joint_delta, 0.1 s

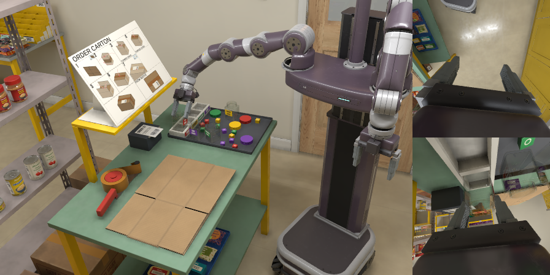R joints 78 105 -12 36 -131 -68 57, 326 -665 105, 67 24 -71, -33 94 2, 57. L joints 19 21 20 108 0 32 -19, 399 303 304, 0 0 -100, 0 100 0, 94. Torso joints 870. Base. Camera 1380 639 1080, -57 -61 -56, -69 72 -8

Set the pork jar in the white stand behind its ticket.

R491494503509485521509490 L499499500500500500501500 B500500500
